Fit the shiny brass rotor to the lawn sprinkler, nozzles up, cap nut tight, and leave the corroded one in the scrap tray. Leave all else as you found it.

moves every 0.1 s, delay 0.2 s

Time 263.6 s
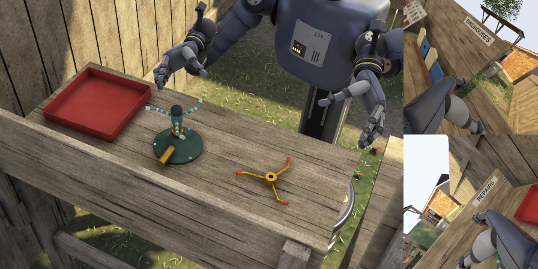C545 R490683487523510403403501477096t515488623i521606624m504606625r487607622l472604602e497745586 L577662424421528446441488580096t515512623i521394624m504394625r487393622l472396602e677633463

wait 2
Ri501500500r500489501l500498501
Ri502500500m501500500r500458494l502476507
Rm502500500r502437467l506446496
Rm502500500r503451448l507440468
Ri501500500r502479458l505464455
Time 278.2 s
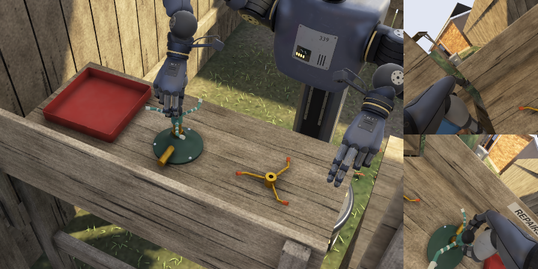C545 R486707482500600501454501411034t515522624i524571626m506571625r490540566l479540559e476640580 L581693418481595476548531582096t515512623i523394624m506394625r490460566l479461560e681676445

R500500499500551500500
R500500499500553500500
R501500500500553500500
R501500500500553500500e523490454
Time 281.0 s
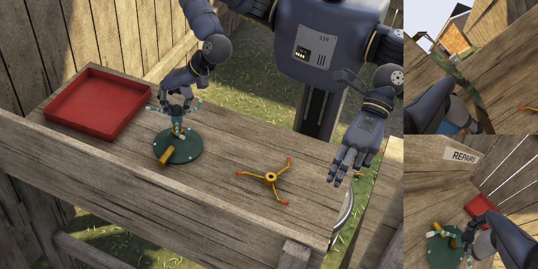C545 R486707482500600500400500497022t515528624i525564625m506565625r490540559l479540554e483636555 L582694418481595476548531582096t515512623i523394624m506394625r490460566l479461560e681676445

R500499501500446500500e478522549
R500499501500447500500i496480493r499501499l500501499
R500499501500450500500
R500499501500453500500e489524529
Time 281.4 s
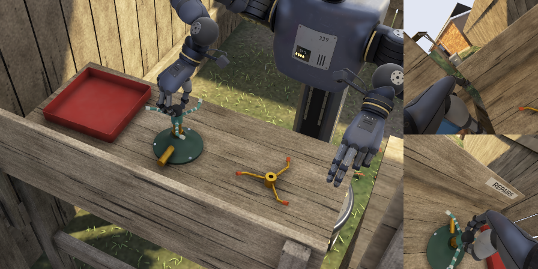C545 R486707482500600500433500426022t515528624i525564625m506565625r490541557l479540552e473646575 L581693418481595476548531582096t515512623i523394624m506394625r490460566l479461560e681676445

R500499500500455499500i495480492r500501499l500501499
R500499500500458499500
R500499500500459499500e491528502
R500499500500457500500e490535492
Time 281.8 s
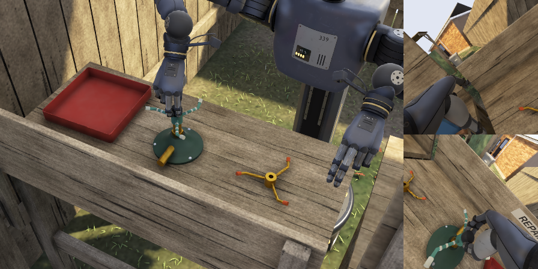C545 R486707482500600500495500400022t515528624i524565625m506565625r490542556l478542551e468656584 L581693418481595476548531582096t515512623i523394624m506394625r490460566l479461560e681676445

R500499501500454500500e491536483
R500500501500452500500
R500500501500449500500
R500500501500446500500
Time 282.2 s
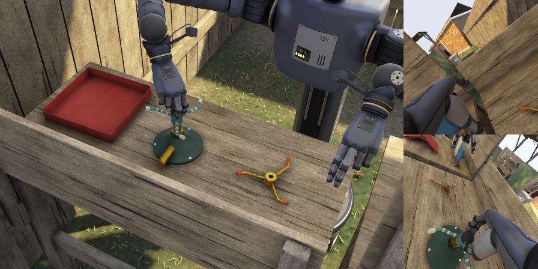C545 R486706482500600500558500419022t515528624i524565625m506565625r490542556l478542551e465669578 L581693418481595476548531582096t515512623i523394624m506394625r490460566l479461560e681676445

R500500500501445500500
R501500500500446501500e510498449
R501500501500446501500e515491452
R501499501500451501500
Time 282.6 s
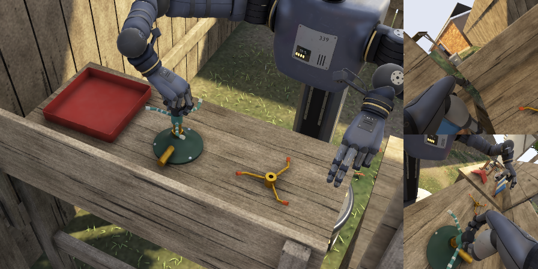C545 R485706482500600500599500486022t515528624i524565625m506565625r490542556l478542551e467672558 L581693418481595476548531582096t515512623i523394624m506394625r490460566l479461560e681676445

R501499501501459501500
R501500501501465501500e515484473
R501500501500467501500e518465478
R501500501500466501500e524455480
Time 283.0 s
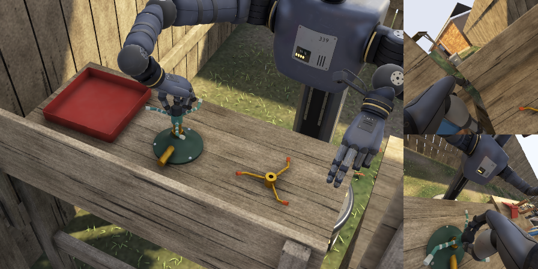C545 R485706482501600500588499548022t515527624i524564625m506565625r490542556l478542551e474668542 L581693418481595476548531582096t515512623i523394624m506394625r490460566l479461560e681676445

R501499501500465501500e529454480
R500499501500469501500e526465484
R500499501500482501500
hold
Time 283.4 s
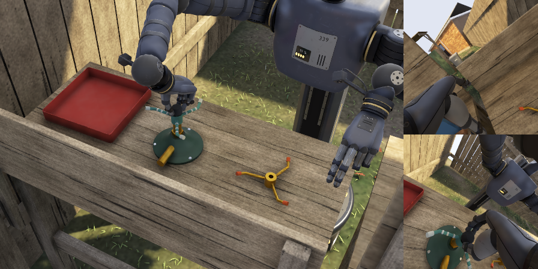C545 R486706482501600500555500584022t516527624i524564625m506564625r490542556l478542551e485651535 L581694418481595476548530582096t515512623i523394624m506394625r490460566l479461560e681676445

hold
R500499501500500501500
Rt501525492i498487496m500489496r500501500
Rt500506499i499497499m500497499r500501500
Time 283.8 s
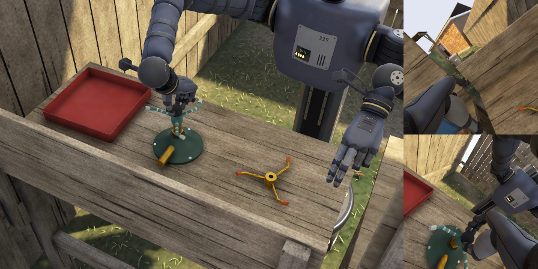C545 R486706482500600500550500586022t516527624i524564625m506564625r490542556l478542551e486650534 L581693418481595476548530582096t515512623i523394624m506394625r490460566l479461560e681676445

R500500501500501500500t500499500i500501500m500501500r500499500
Rt500498500i500502500m500502500r500499500
R500500500500504500500t500498500i500503500m500503500
R500500500500511500500t500496500i500505500m500505500r500500501l500500501e494505504
R500500500500522500500m500505500r500500503l500500503
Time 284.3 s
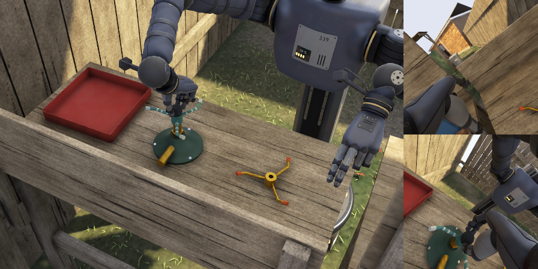C545 R486706482500600500551500586028t516524624i524567625m506566625r490542556l478542551e485650534 L581693418481595476548531582096t515512623i523394624m506394625r490460566l479461560e681676445

R499500501500537500500t500499500m500503500r500499503l500499503e483510519
R499500501500548500500r500499507l501498506e476514531
R499500501500552500500e474514540
R500500501499553500500e475514546
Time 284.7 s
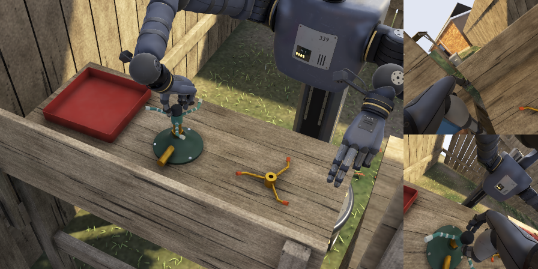C545 R486706482500600500582500557035t516521624i524571625m506571625r490541560l478541554e478654542 L582694418481595476548530582096t515512623i523394624m506394625r490460566l479461560e681676445

R501499501499553500500t499501500r500500502l500500502
R500499500499553500500
R500499500499553500500r500500501
R500500501499553500500
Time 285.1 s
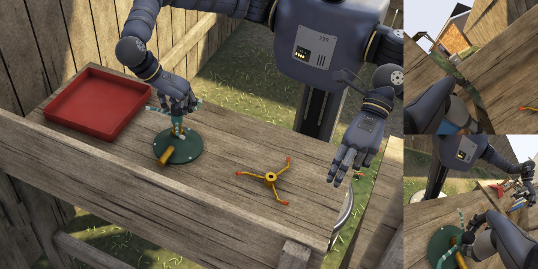C545 R485706482499600501598501481034t515522624i524571625m506571625r490540565l478539559e470658562 L581693418481595476548531582096t515512623i523394624m506394625r490460566l479461560e681676445

R500499500499552500500e501488542
R501499500499549500500
R502499500499545500500e509477524
R501500500499541500500
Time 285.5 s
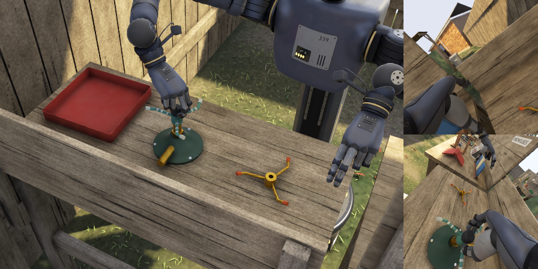C545 R485706482500600501556501417034t515522624i524571625m506571625r490541566l478540559e469653580 L581693418481595476548531582096t515512623i523394624m506394625r490460566l479461560e681676445

R500500500499539500500e517467506
R500500500500537499500e518468499
R501499500500536499500e512479494
R501499500500537500500e504492490
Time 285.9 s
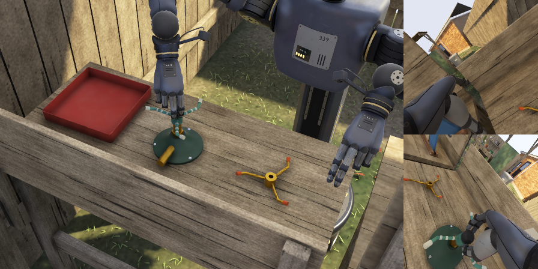C545 R485706482500600500498500400034t515522624i524571625m506571625r490541566l478540559e476641583 L581694418481595476548530582096t515512623i523394624m506394625r490460566l479461560e681676445

R500500500500541500500e499500483
R499500499500544500500e497505474
R499500498500548500500e496509464
R500500499500552500500e503502456
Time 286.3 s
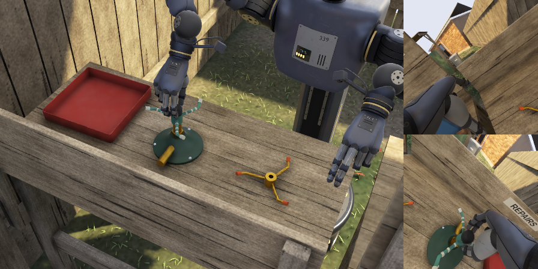C545 R486706482500600500444500417034t515522624i524571625m506571625r490541566l478540559e476640577 L581693418481595476548531582096t515512623i523394624m506394625r490460566l479461560e681676445

R501500499500553500500
R501500500500553500500
R501500500501554500500e522491454
R501501500501554499500e524493456
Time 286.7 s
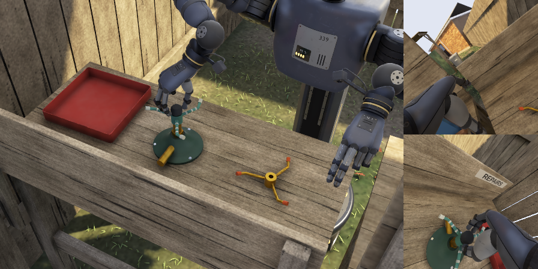C545 R485706482500600499402500479034t515522624i524571625m506571625r490541566l478540559e480638557 L581693418481595476548531582096t515512623i523394624m506394625r490460566l479461560e681676445

R500500500500553499500e523496461
R500500500500553500500
R500500500500553500500
R500501500500549500500e507512477
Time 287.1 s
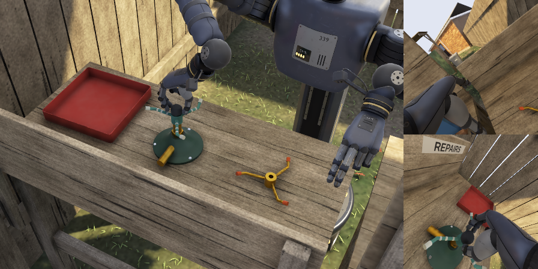C545 R485706482500600499417500556034t515522624i524571625m506571625r490541566l478540559e489637541 L582694418481595476548531582096t515512623i523394624m506394625r490460566l479461560e681676445

R500500500500530500500
R500500501500510500500
hold
hold
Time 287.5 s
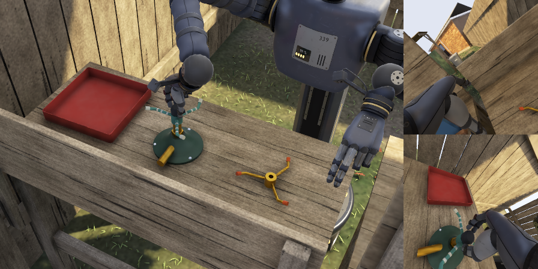C545 R486706481500600500461500592034t515522624i524571625m506571625r490541566l478540559e491640535 L581694418481595476548530582096t515512623i523394624m506394625r490460566l479461560e681676445

Rt500505500i500495500m501496500
Rm501495500
R500499500500499500500t500505500i499494500m500495500
R500499500500498500500t500499500m500495500
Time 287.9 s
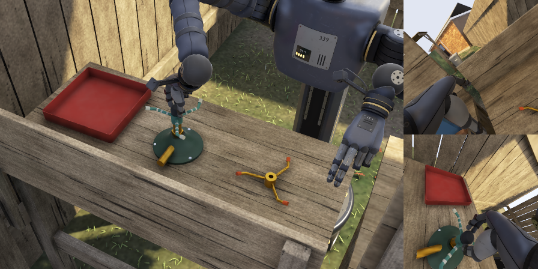C545 R486706482500600500461500592030t515524625i524569626m506569625r490541566l478540559e491640535 L581693418481595476548531582096t515512623i523394624m506394625r490460566l479461560e681676445

R500500500500494500500i500499500m500495500
R500500500500487500500t501510498i499495499m500497499
R500500500500471500500t502525493i499488497m499492496r500500498l501500498
R500500500500456500500t503533488i498484495m499488494r500500497e494488521
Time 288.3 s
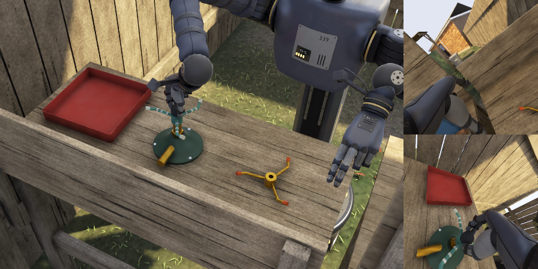C545 R486706482500600500454500589027t515524625i524567626m507565626r490541566l478540559e491640536 L581693418481595476548531582096t515512623i523394624m506394625r490460566l479461560e681676445

R500499500500448500500t502529490i498485495r500500497l501500497
R499499500500446500500t503530489i497483494m500486494r500500497
R499499500500447500500t503533486i497481493m500484493r500500497l500500498e483497539
R500499500500447500500t504537484i497480493m500483493r500500497l500500498
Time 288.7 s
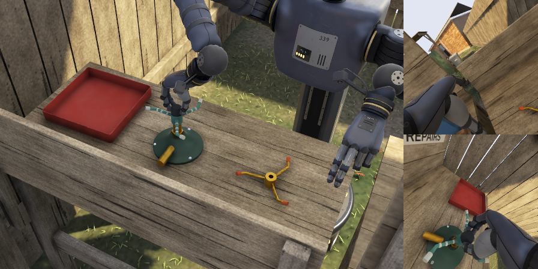C545 R486706482500600500409500542023t515527624i524566626m506565625r490540563l479540557e486636547 L582693418481595476548531582096t515512623i523394624m506394625r490460566l479461560e681676445

R500499500500447500500t504539483m499482492r500500497l500500498e479509546
R500499500500447500500i496480492l500501498
R500499500500446500500t504535485i497481493m499483492r500501497l500501498e479522548
R500499501500447500500t505538482i497479492m500482491l500501498
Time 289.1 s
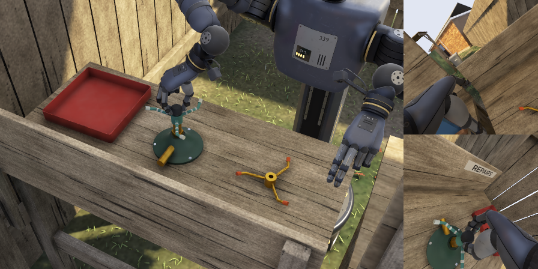C545 R486706482500600500407500464022t514528624i525565626m505565625r490540559l479540554e477640566 L581693418481595476548531582096t515512623i523394624m506394625r490460566l479461560e681676445

R500499501500450500500l500501498
R500499500500454500500t505538483r499501499e489524527
R500499500500456500500l500501499
R501499500500458500500e490527509
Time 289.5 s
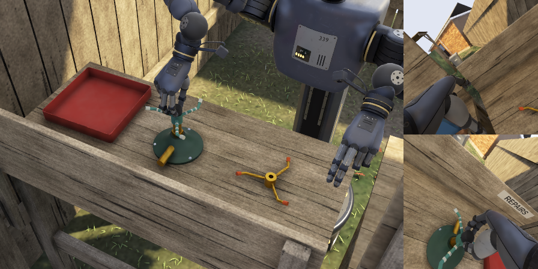C545 R486706482500600501459501409022t515528624i525565626m505565625r490541557l478541551e470651582 L581693418481595476548531582096t515512623i523394624m506394625r490460566l479461560e681676445

R501499500500458499500e489534500
R500499500500456500500e490535491
R501500500500454500500t503531488i496483494m501485494r500502499
R501500500500451500500t503532487i496482493m501485493
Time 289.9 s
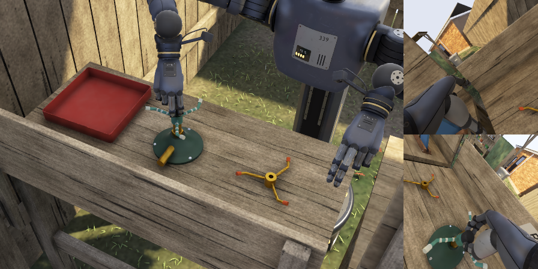C545 R485706482500600500521500402022t515528624i525565626m505565625r490542556l478542551e466664582 L581694418481595476548530582096t515512623i523394624m506394625r490460566l479461560e681676445

R501500501500448500500t504536484i496480492m500483492r500501500
R501500501500446500500t505538483i496479492m499482491
R501500501500446500500t505534486i497481493m499483492
R501500501500446500500t504529490i498484495m500486494e511499451
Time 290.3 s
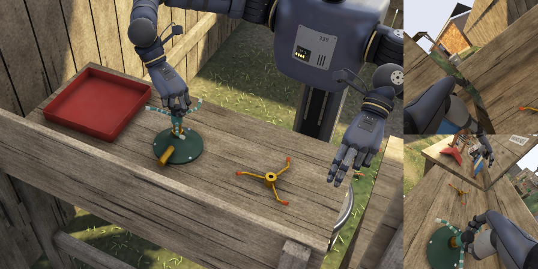C545 R485706482500600500582500442022t514528624i524565625m506565625r490543556l478542551e466670568 L581693418481595476548531582096t515512623i523394624m506394625r490460566l479461560e681676445

R501500501500446501500t505532487i497482494m500484493
R501499501500452501500t506536484i496481493m499483492
R500499501501461501500t506539482i496480492m499482491e514497467
R501500501501466501500i497479492e516479475
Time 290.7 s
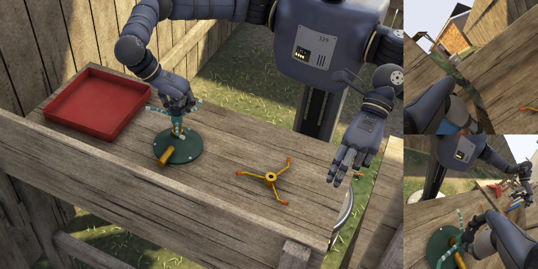C545 R486706481500600499598500518023t514527624i524565625m507565625r490543556l478542551e471670548 L581694418481595476548531582096t515512623i523394624m506394625r490460566l479461560e681677445

R501500501500467501500e520462479
R501500501500466501500m499483492e525456481
R500499501500465501500e528458481
R499499502500471501500e524468485
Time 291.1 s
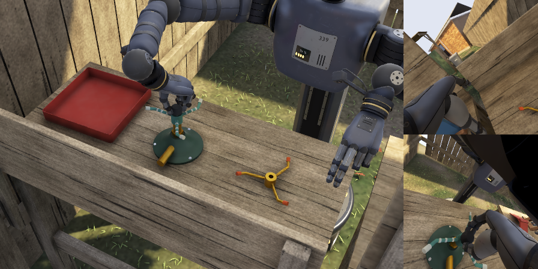C545 R486706481501600500576500565023t515527624i525565625m507565625r490543556l478542551e480657538 L581694418481595476548530582096t515512623i523394624m506394625r490460566l479461560e681676445

R499499502500485501500
hold
hold
R500499501500500501500
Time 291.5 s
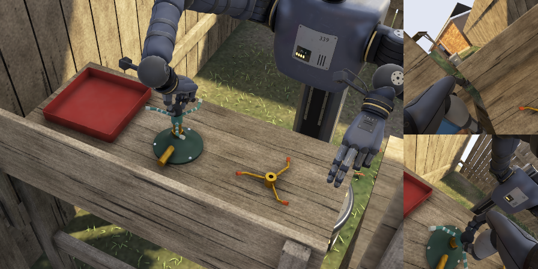C545 R486706481501600500551500586023t515527624i525565625m507565625r490543556l478542551e486650534 L582694418481595476548530582096t515512623i523394624m506394625r490460566l479461560e681676445

Rt503525492i497488496m499489496
Rt501504499i500498499m500498499
R500500501500501500500t500499500i500501500m500501500
R500500501500502500500t500498500i500502500m500502500
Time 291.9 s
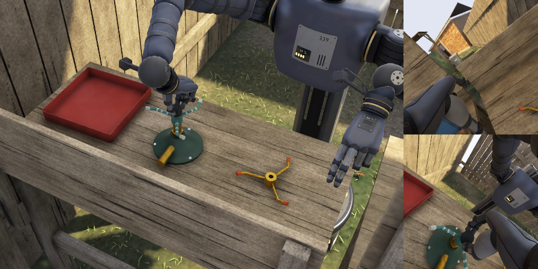C545 R486706482500600500550500586023t514527624i524565625m507565625r490543556l478542551e486649534 L581693418481595476548531582096t515512623i523394624m506394625r490460566l479461560e681676445

R499500501500505500500t500498500i500503500m500504500
R499500501500512500500t500495500i500506500m500506500r500499501l500499501e493506505
R500500500500523500500t501496500i500504500m500504500r500500503
R500500500500537500500t501498500i499502500r500499504l500499504e482511520
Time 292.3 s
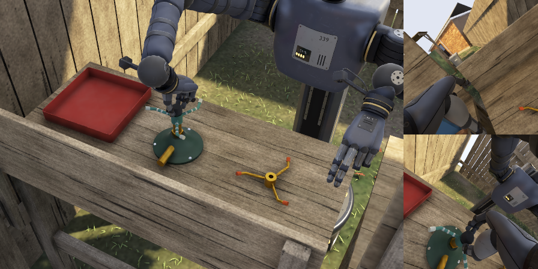C545 R486706482500600500555500583030t514523625i525568625m507569625r490543556l478542551e485651535 L582693418481595476548531582096t515512623i523394624m506394625r490460566l479461560e681676445

R499500501500548500500t501501500r500497505l501497504e476513532
R499500501500552500500r500498506l501498505e475513541
R500500501499553500500l501499504e475514547
R501499500499553500500t500501500r500500503
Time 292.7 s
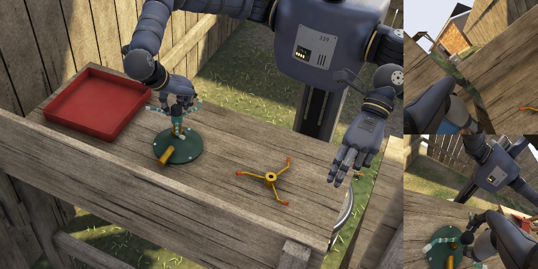C545 R485706482500600501592500538036t515521625i524572625m507572625r490541561l478539555e476655547 L581694418481595476548530582096t515512623i523394624m506394625r490460566l479461560e681676445

R500499500499553500500r500500502l501500502
R500499500499553500500
R500499501499553500500l500500501e496493548
R501499501499552500500
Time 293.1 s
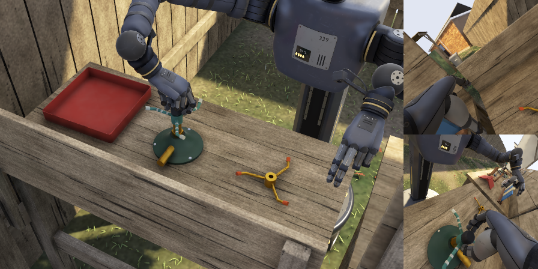C545 R485706482499600501592501461035t515522625i524572625m507572625r490540565l479539559e469657568 L581693418481595476548531582096t515512623i523394624m506394625r490460566l479461560e681676445

R501499500499549500500e506482534
R501500500499545500500
R501499500499542500500e514470514
R501499500499539500500
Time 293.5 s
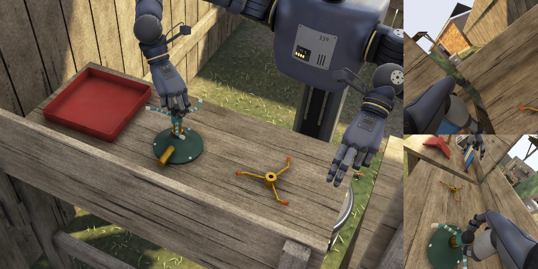C545 R485706482500600501540501408034t515522625i524572625m507572625r490540566l478539560e471650582 L581693418481595476548531582096t515512623i523394624m506394625r490460566l479461560e681676445

R500499500500537500500
R500500500500536499500e517473492
R501500499500537500500e509486488
R500500499500540500500e501498483
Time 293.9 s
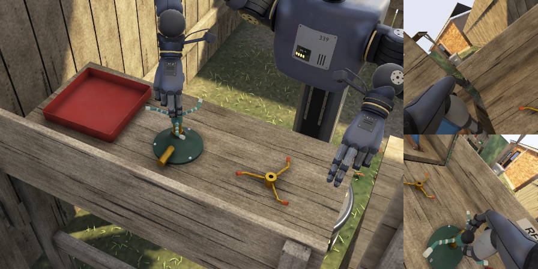C545 R486706482500600500483500401034t515522625i524572625m507572625r490540566l478539560e478636582 L581693418481595476548531582096t515512623i523394624m506394625r490460566l479461560e681676445

R499500499500543500500e497504475
R499500499500548500500e496509466
R500500499500552500500e501505458
R501500499500553500500
